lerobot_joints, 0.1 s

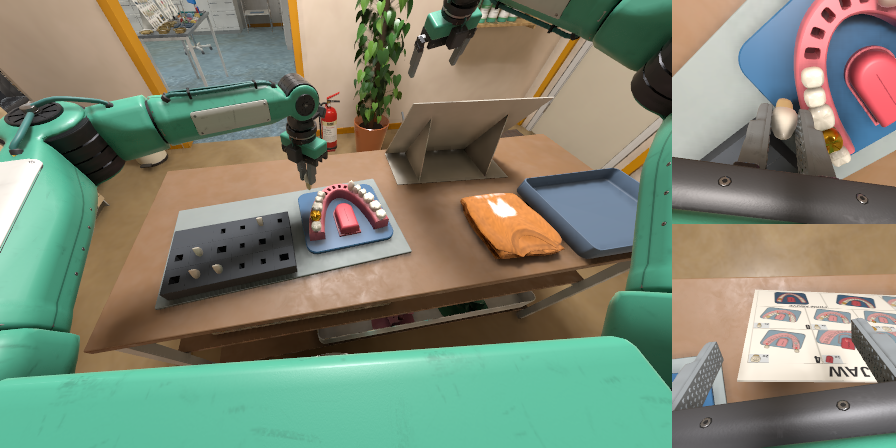R joints 116 31 -108 59 -82 77 11, 821 -308 341, 42 -4 -91, 23 -96 15, 110. L joints 96 21 -94 87 95 -88 26, 622 43 140, 0 0 -100, -64 -77 0, 20. Torso joints 522. Base. Camera 132 -5 546, 62 -4 -78, -6 -100 0
{"right_j1.pos": 116.3, "right_j2.pos": 30.9, "right_j3.pos": -108.2, "right_j4.pos": 58.5, "right_j5.pos": -82.1, "right_j6.pos": 76.5, "right_j7.pos": 11.2, "right_grip.pos": 100, "left_j1.pos": 95.8, "left_j2.pos": 20.8, "left_j3.pos": -93.8, "left_j4.pos": 87.2, "left_j5.pos": 95.2, "left_j6.pos": -88.4, "left_j7.pos": 26.5, "left_grip.pos": 19, "t1.pos": 521.8, "forward.pos": 0.0, "left.pos": 0.0, "turn_left.pos": 0.0}

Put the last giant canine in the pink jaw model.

{"right_j1.pos": 116.3, "right_j2.pos": 30.9, "right_j3.pos": -108.2, "right_j4.pos": 58.6, "right_j5.pos": -82.1, "right_j6.pos": 76.5, "right_j7.pos": 11.2, "right_grip.pos": 100, "left_j1.pos": 95.6, "left_j2.pos": 15.6, "left_j3.pos": -94.3, "left_j4.pos": 81.5, "left_j5.pos": 95.3, "left_j6.pos": -87.4, "left_j7.pos": 30.9, "left_grip.pos": 0, "t1.pos": 522.3, "forward.pos": -0.1, "left.pos": 0.0, "turn_left.pos": 0.0}
